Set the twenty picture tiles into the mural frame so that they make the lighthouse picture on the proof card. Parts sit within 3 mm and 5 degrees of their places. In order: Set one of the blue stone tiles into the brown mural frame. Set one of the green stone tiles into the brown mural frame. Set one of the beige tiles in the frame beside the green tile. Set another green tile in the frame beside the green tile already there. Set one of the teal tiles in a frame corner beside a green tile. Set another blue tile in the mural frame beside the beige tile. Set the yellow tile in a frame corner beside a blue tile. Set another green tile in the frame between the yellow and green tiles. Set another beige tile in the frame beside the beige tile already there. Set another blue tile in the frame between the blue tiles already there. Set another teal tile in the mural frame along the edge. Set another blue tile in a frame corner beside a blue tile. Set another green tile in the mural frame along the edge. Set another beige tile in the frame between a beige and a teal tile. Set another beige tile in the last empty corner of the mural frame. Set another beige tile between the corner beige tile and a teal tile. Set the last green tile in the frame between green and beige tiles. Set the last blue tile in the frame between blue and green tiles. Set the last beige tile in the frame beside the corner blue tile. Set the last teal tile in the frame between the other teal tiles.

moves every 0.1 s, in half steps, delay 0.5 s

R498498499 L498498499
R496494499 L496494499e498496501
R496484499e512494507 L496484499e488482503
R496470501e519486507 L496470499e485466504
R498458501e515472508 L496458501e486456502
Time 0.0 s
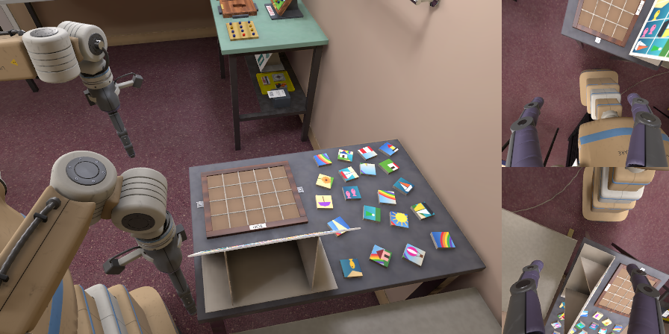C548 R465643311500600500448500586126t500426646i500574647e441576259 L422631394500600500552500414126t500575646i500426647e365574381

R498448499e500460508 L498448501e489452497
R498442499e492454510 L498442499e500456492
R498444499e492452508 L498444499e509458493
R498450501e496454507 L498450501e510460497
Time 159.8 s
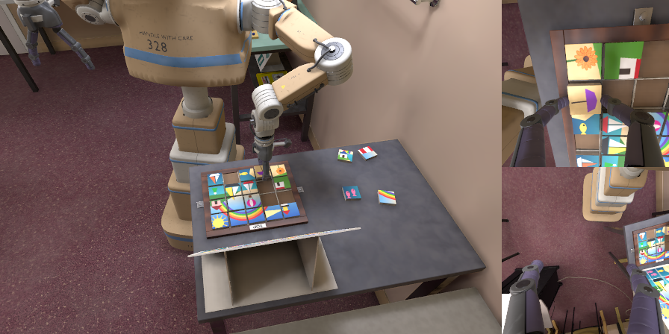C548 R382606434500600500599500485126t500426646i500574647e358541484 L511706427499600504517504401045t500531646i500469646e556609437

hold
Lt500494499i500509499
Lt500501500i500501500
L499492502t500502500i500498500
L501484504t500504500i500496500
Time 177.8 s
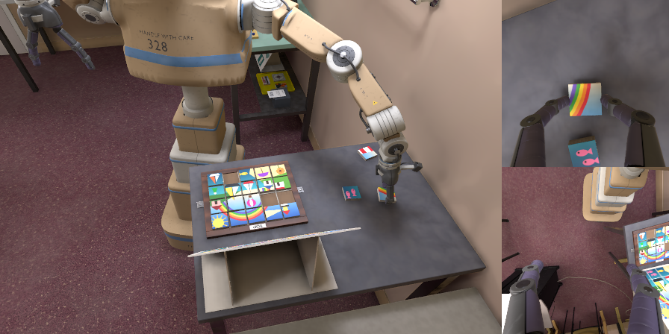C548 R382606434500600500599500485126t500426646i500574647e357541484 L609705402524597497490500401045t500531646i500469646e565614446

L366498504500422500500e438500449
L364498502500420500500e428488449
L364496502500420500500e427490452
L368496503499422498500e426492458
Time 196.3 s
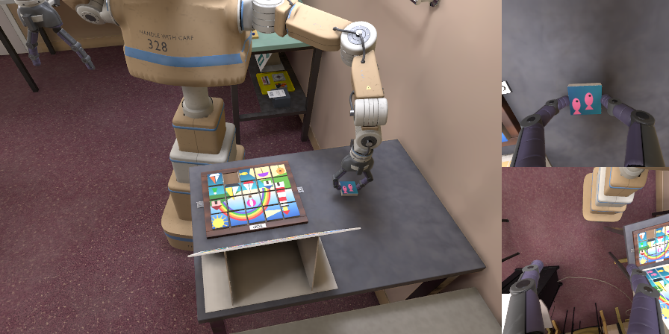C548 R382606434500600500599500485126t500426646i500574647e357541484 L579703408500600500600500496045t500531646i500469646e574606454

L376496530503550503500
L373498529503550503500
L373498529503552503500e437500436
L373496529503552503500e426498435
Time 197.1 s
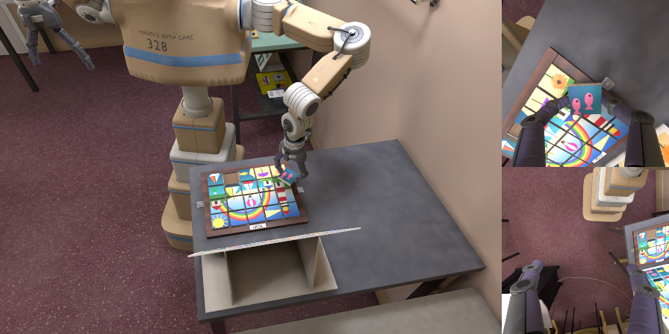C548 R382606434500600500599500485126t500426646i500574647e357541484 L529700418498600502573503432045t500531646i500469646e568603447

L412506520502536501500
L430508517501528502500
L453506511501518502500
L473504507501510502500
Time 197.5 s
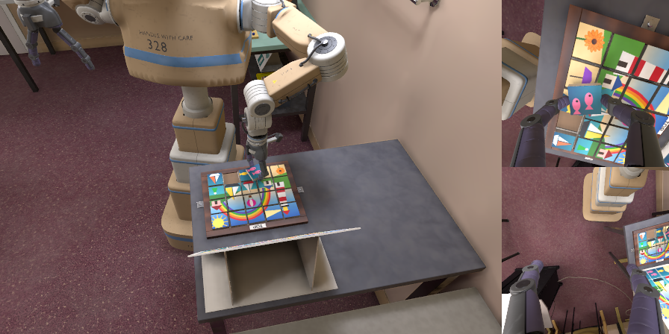C548 R382606434500600500599500485126t500426646i500574647e357541484 L502700423499600504543504410045t500531646i500469646e550603433

L489500505500506500500
L497498503
hold
hold
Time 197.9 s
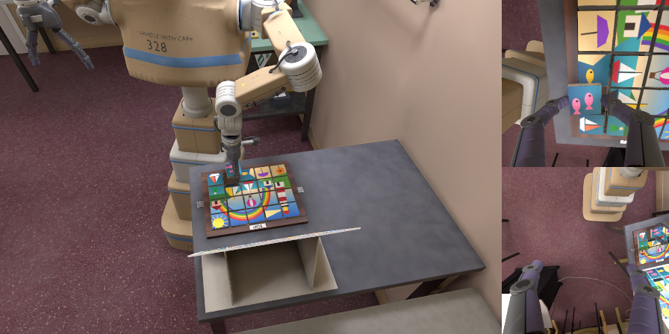C548 R382606434500600500599500485126t500426646i500574647e358541484 L485703427499600506520506402045t500531646i500469646e533606426

hold
hold
L502498501
L504498501
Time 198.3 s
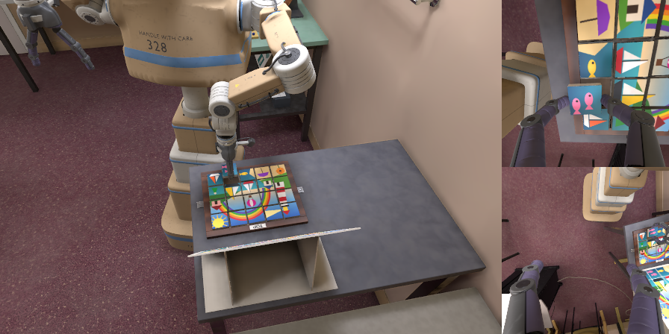C548 R382606434500600500599500485126t500426646i500574647e358541484 L482703427499600506516506401045t500531646i500469646e529607426

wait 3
L501506502
L501514502500498500500
L501516504
L501510502
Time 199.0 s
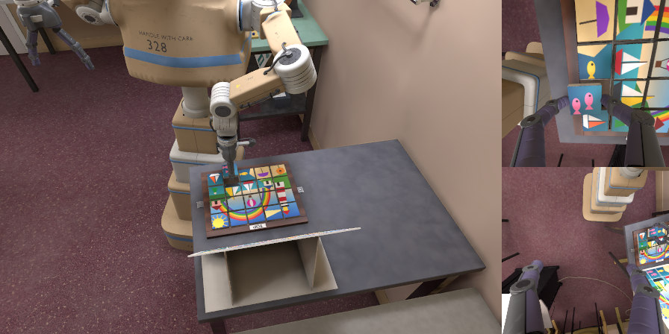C548 R382606434500600500599500485126t500426646i500574647e358541484 L483703427499600506516506402045t500531646i500469646e529607426

L501506502
hold
hold
L501498502
hold
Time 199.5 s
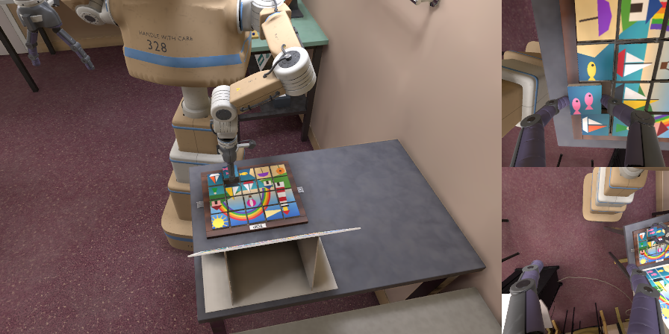C548 R382606434500600500599500485126t500426646i500574647e358541484 L483706427499600506517506402045t500531646i500469646e529609426

hold
Lt500494499i500509499
L501496502498500501500t500500501i500501500
L499490504485500498500t500502500i500498500
L498486507470502496500t500504500i500496500
L498484509463502494500i500497500
L499486504465500495500
L500490494479500498500
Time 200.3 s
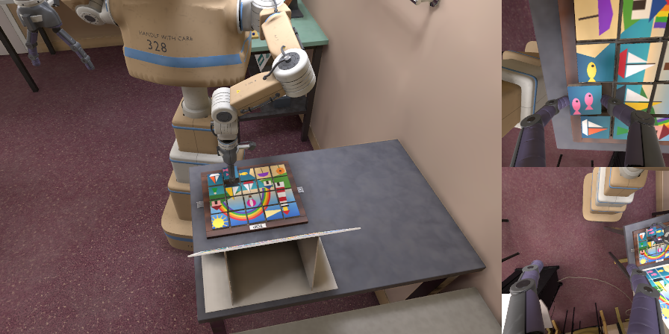C548 R382606434500600500599500485126t500426646i500574647e358541484 L483707427499600506517506402046t500531646i500469646e529609426

L502496485
L503500482
L504502484
L502500491
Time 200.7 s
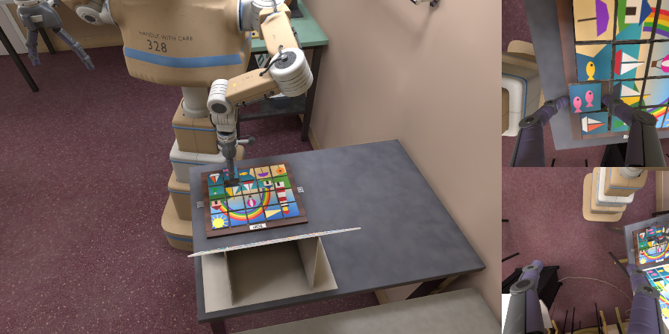C548 R382606434500600500599500485126t500426646i500574647e358541484 L483705427502599489516489402052t500535646i500466647e526608425

L501498498e496492501
L500498500e496496501
Le498498501
hold
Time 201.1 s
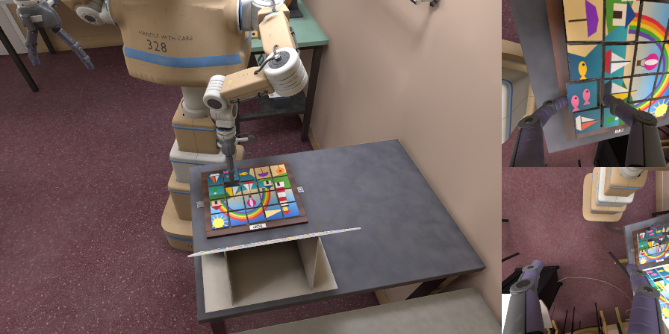C548 R382606434500600500599500485126t500426646i500574647e358541484 L483704424503598480516479403054t500536646i500465647e524608425

hold
L501488504t500503500i500497500
L498474509t500515500i500485500
L492456517t500515500i500485500
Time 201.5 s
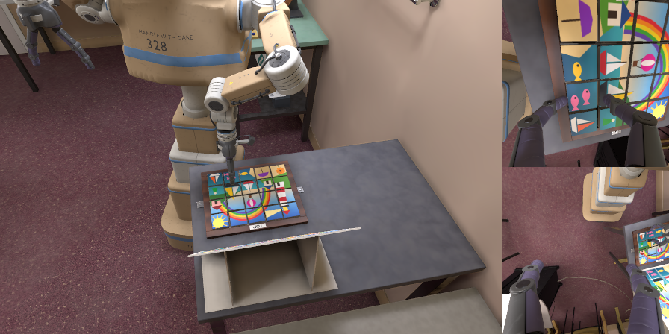C548 R382606434500600500599500485126t500426646i500574647e357541484 L484705423503598480516479403054t500536646i500465647e524607425

Re503502497 L483442528504500499500e475444499
L471438545508500500500e465438499
L461442561513500501500e451438503
L454462573515500502500e441452506
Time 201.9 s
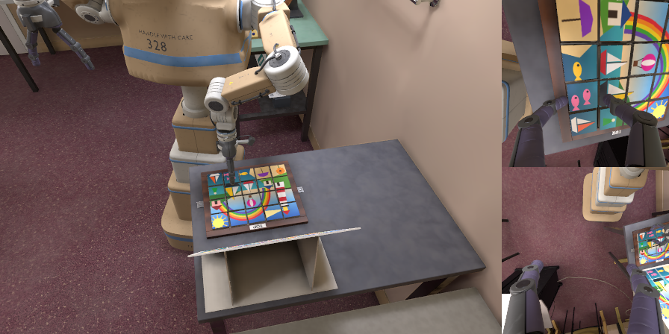C548 R382606434500600500599500485126t500426646i500574647e357541484 L484704423503598480516480403055t500536646i500465647e524607425

L449480578515500502500
L449484580515500502500
L456478572515500502500
L464480558513500503500
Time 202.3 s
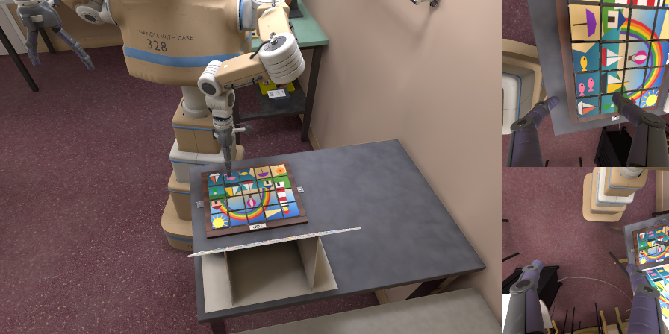C548 R382606434500600500599500485126t500426646i500574647e357541484 L480694428502598482516482403083t500551646i500451647e519597425

L472484547511500501500
L482490532
L491494519504500501500
hold
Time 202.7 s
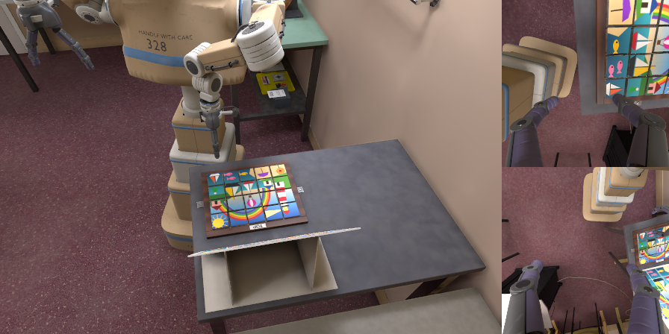C548 R381606434500600500599500485126t500426646i500574647e357541484 L470688444501600492516492402084t500551646i500450647e506591426

L499498504
hold
hold
hold
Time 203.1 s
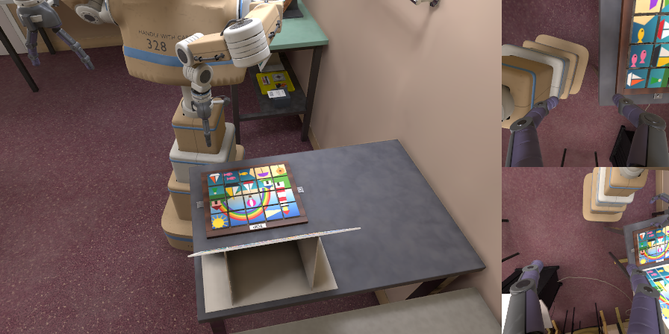C548 R381606434500600500599500485126t500426646i500574647e357541484 L463685454501600499517499401084t500551646i500450647e500590427

hold
hold
hold
hold
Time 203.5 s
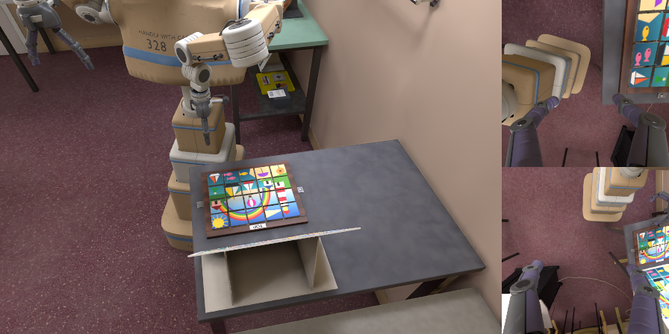C548 R381606434500600500599500485126t500426646i500574647e357541484 L462685455500600500517500401084t500551646i500450647e499590427

hold
hold
hold
hold
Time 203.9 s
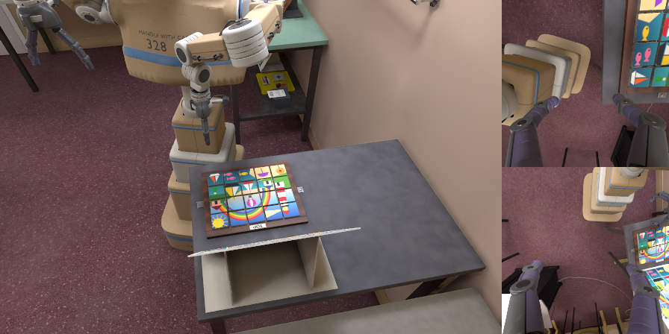C548 R381606434500600500599500485126t500426646i500574647e357541484 L462685455500600500516500401084t500551646i500450647e499590427

hold
hold
hold
hold
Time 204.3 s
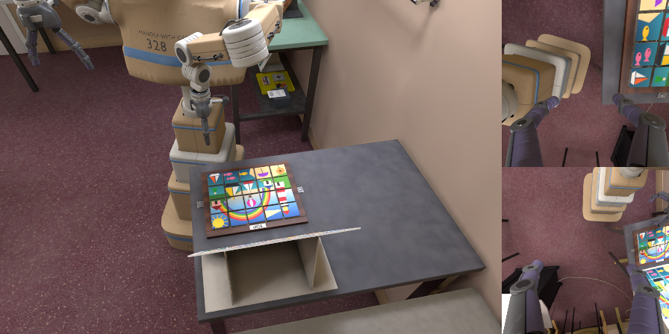C548 R381606434500600500599500485126t500426646i500574647e357541484 L462685455500600500516500401084t500551646i500450647e499590427

done
